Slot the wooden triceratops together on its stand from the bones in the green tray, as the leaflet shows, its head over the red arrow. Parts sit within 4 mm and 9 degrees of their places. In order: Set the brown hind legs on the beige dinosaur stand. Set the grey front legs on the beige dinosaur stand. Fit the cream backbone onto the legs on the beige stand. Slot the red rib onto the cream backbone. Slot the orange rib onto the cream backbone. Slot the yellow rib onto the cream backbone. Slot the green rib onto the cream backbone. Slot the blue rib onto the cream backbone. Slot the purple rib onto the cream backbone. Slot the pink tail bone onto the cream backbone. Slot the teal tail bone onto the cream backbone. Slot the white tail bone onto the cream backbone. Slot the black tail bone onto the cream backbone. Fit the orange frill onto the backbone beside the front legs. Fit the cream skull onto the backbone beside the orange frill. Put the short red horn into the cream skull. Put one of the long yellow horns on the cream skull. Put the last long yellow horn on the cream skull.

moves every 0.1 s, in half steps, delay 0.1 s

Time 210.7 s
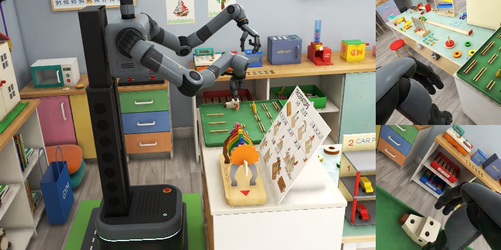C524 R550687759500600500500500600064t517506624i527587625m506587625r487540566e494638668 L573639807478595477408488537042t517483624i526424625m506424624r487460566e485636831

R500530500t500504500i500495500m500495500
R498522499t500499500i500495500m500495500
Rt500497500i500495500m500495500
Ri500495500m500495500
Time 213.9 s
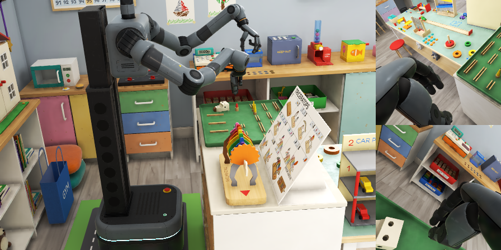C524 R550678758500600500497500600000t517535624i524552625m506551624r487540567e496635666 L573640807478595477408488537042t517483624i526424625m506424624r487460566e485636831

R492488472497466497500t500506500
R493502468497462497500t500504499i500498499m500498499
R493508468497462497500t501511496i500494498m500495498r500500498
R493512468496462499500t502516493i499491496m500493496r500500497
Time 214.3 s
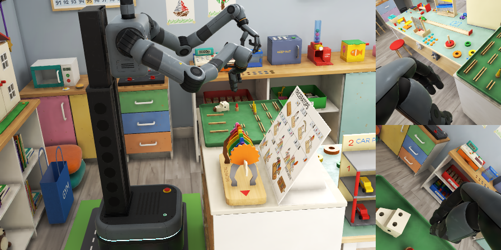C524 R549675753502600499476502597000t517540624i524552625m506551624r487540567e497633666 L573640807478595477408488537042t517483624i526424625m506424624r487460566e485636831

R492512467496462499500t501510496i500494498m500496498r500500497
R492512467497462497500t501502499i500498499m500501500r500500497
R493512468497462497500m500501500r500500497
R493514468497462497500t500502499r500500497
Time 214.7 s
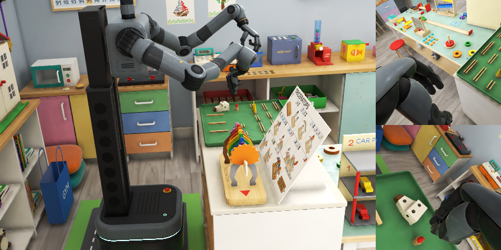C524 R547678745505600498447505584000t517541623i524552625m506550624r487540563e498630665 L573640807478595477408488537042t517483624i526424625m506424624r487460566e485636831

R490514468497462497500t500502499i500498499m500499500r500501498
R492514467494462498500
R493514468496462499500
R493522468497462497500
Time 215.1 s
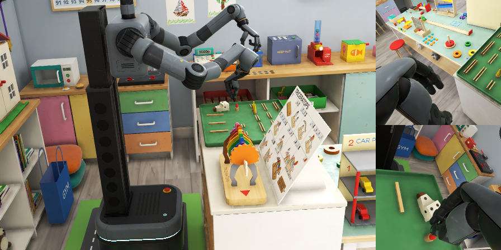C524 R546680739508600497427508568000t516540623i524552624m506550624r487541561e499629665 L573640807478595477408488537042t517483624i526424625m506424624r487460566e485636831

R493532468497464497500
R494540476497474497500
R496544486498486499500t501503500e502502504
R497530495497494500500
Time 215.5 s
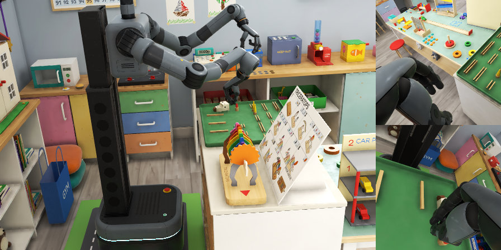C524 R545686732510599498413510548000t516540623i524551624m506550624r487541561e499629666 L573640807478595477408488537042t517483624i526424625m506424624r487460566e485636831

R500512500
R502502501500500500500
hold
R500498500m500500499
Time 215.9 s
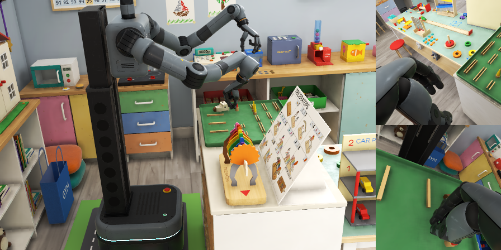C524 R544690732510599497411510545000t517540623i524552624m506550624r487541561e499629667 L573640807478595477408488537042t517483624i526424625m506424624r487460566e485636831

R496482505500506500500t500493501i501507502m500510502r500500502
R494466510502512501500t500476502i502524503m500527503r500499504
R492470519503522503500t500466501i503532501m500537501r500499505
R489482525503530503500t500470499i503530498r500500504
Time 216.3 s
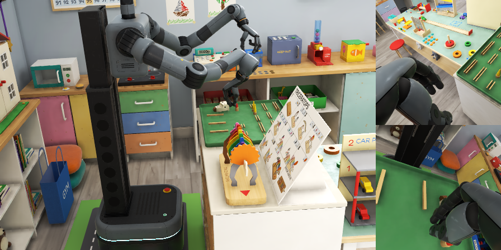C524 R544685733510599497413510549009t517534624i525559626m506560626r487541562e499629665 L573640807478595477408488537042t517483624i526424625m506424624r487460566e485636831

R487494528502534504500m500517498
R485504530503536505500r500500501
R485508532505536504500
R485508532505536504500i500501500
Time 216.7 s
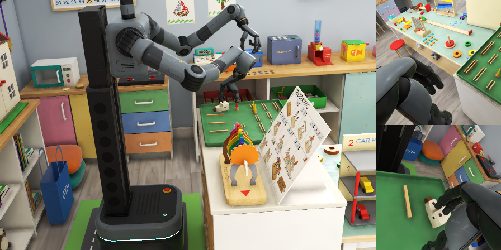C524 R541683740505600497430506571068t517504624i527589624m506590625r487540566e496632663 L573640807478595477408488537042t517483624i526424625m506424624r487460566e485636831

R485506532505534504500
R485508530505534504500
R485508530505534504500
R485508527502534504500
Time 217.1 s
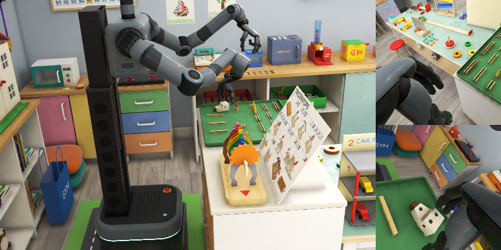C524 R537685746502600499451502587070t517504623i527590625m506590625r487540567e493637661 L573640807478595477408488537042t517483624i526424625m506424624r487460566e485636831

R488506524502528504500
R491504516503518503500
R495504509503510500500
hold
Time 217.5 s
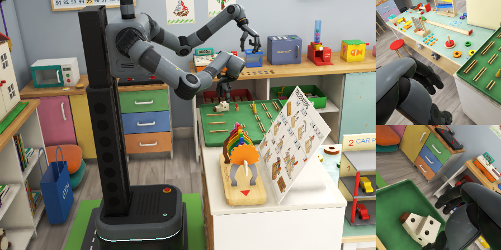C524 R535685751499600500466500594070t517504623i527590625m506590625r487540567e491639660 L573640807478595477408488537042t517483624i526424625m506424624r487460566e485636831

hold
hold
R501520498t500506500i499494500m500495500
R501536498
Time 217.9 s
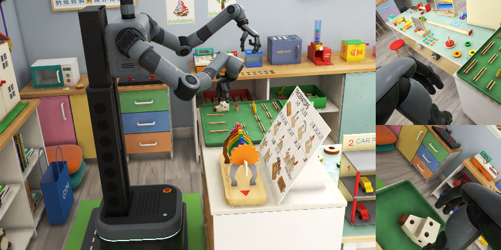C524 R535686751500600500468500595070t517504623i527590625m506590625r487540567e490640660 L573640807478595477408488537042t517483624i526424625m506424624r487460566e485636831

R500542500m500495500e497504503
R500538500t500505500i499495500m500495500
R500530500t500505500i499495500m500495500
R500520500i500495500m500495500
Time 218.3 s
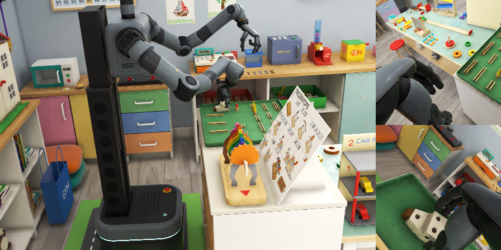C524 R535694751500600500468500595056t517510623i527582625m506583625r487540567e489641661 L573640807478595477408488537042t517483624i526424625m506424624r487460566e485636831

R500512500t500504500i500495500m500495500
Rt500504500i500495500m500495500
Rt500504500i500495500m500495500
Rt500504500i500495500m500495500
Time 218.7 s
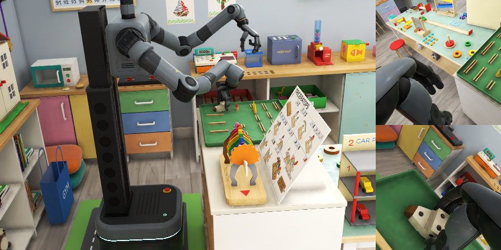C524 R535696751500600500468500595045t517515623i526576625m506577625r487540567e489641661 L573640807478595477408488537042t517483624i526424625m506424624r487460566e485636831

Rt500499500i500495500m500495500
Rt500503500i500499500m500498500
Rt501512498i500496499m500496498r500500498
Rt502521497i500494499m500494498r500500497
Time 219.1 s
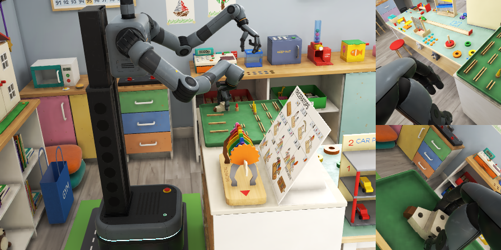C524 R535696751500600500468500595043t517515624i526573625m506574625r487540567e489641661 L573640807478595477408488537042t517483624i526424625m506424624r487460566e485636831

Rt502521496i499492498m500492497
R500498500t501521496i499490498m500490497r500500497
R500488500t501520496i499489498m500489497r500500497
R500476500
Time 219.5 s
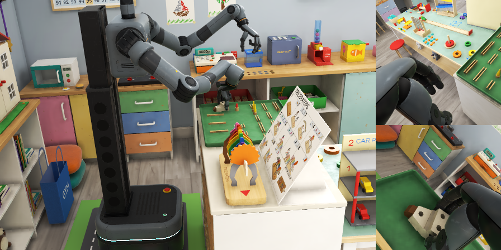C524 R535695751500600500468500595040t517518623i526574624m506574624r487540563e489641661 L573640807478595477408488537042t517483624i526424625m506424624r487460566e485636831

R500464500r500500497
R500456500
R500458500
R500466500r500501498
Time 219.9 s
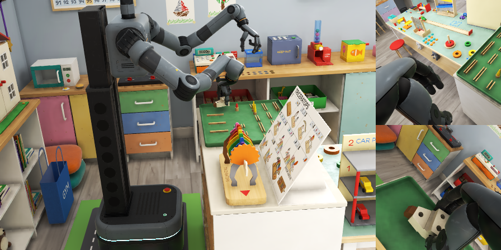C524 R535687751500600500468500595040t516518623i526573625m506574624r487540560e491639660 L573640807478595477408488537042t517483624i526424625m506424624r487460566e485636831

R500480500
R500494500
Rt502520496r500501498
hold
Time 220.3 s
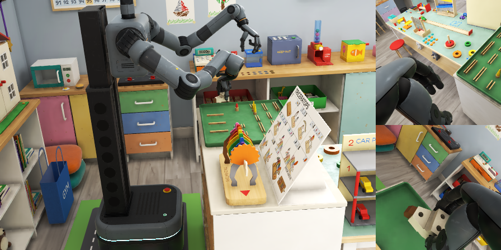C524 R535683751500600500468500595040t516518623i526573625m506574624r487542557e491638659 L573640807478595477408488537042t517483624i526424625m506424624r487460566e485636831

hold
R504506493500494500500
R509510484499484502500
R514512475499476502500
R518514470500470500500
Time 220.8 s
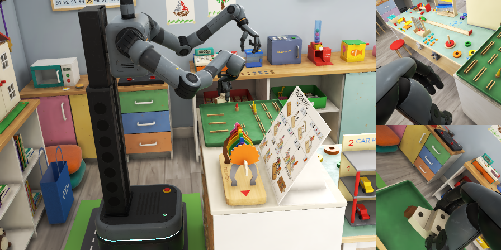C524 R536684749499600500461500592040t516518623i526573625m506574624r487542556e492637660 L573639807478595477408488537042t517483624i526424625m506424624r487460566e485636831

R519514469500466500500
R519514469499466502500
R520514467499466502500
R520516467500466500500
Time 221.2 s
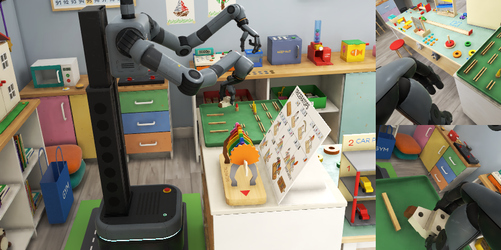C524 R541687742499600499439500579040t516518623i526573625m506574624r487542556e496634664 L573640807478595477408488537042t517483624i526424625m506424624r487460566e485636831

R520516467500466500500
R520516467499466502500
R520514467499468502500
R518514470499470502500
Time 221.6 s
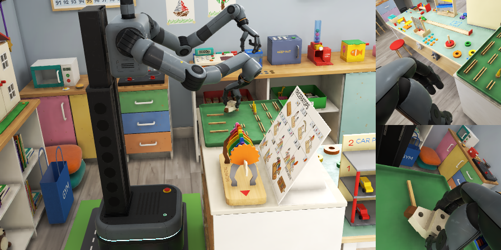C524 R544690735498600499423499564039t516518623i526573625m506574624r487542556e498631669 L573640807478595477408488537042t517483624i526424625m506424624r487460566e485636831

R514512478498476499500
R510508482498482499500
R505506491500490500500
hold
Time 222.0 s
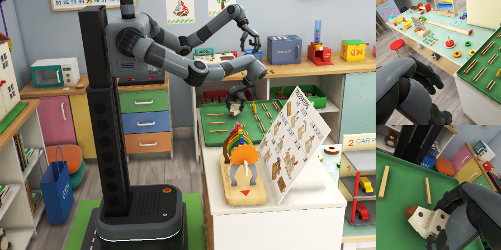C524 R548692730498600499413499548039t516518623i526573625m506574624r487542556e501629674 L573640807478595477408488537042t517483624i526424625m506424624r487460566e485636831

R500502500498500499500
hold
hold
R500508500
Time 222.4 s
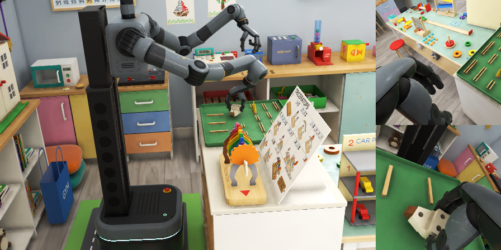C524 R548692730499600498412500547039t516518623i526573625m506574624r487542556e501629674 L573640807478595477408488537042t517483624i526424625m506424624r487460566e485636831

R500516500
R500518500
R500514500
R500510500
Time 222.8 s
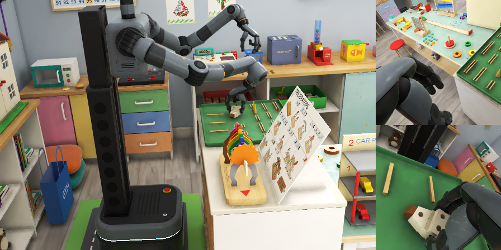C524 R548694730498600498412499547039t516518623i526573625m506574624r487542556e501629675 L573640807478595477408488537042t517483624i526424625m506424624r487460566e485636831

R500508500
hold
hold
hold
